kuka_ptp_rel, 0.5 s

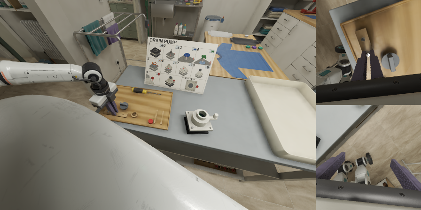R joints 136 75 -111 126 -67 102 -99, 320 -320 266, 0 0 -100, -50 -86 -1, 128. L joints 83 97 -105 125 -102 72 -48, 287 423 30, 0 0 -100, 98 20 0, 10. Torso joints 375. Base. Head 32 52. Camera 133 40 526, 52 32 -79, 53 -85 0

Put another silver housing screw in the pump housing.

R: PTP_REL {A1 0.23, A2 -0.18, A3 0.18, A4 -0.25, A5 0.33, A6 0.28, A7 0.00}
L: PTP_REL {A1 6.52, A2 3.15, A3 8.06, A4 3.10, A5 7.91, A6 12.38, A7 -1.69}
L: GRIP(0.0)
SET_torso({t1 -2.5})
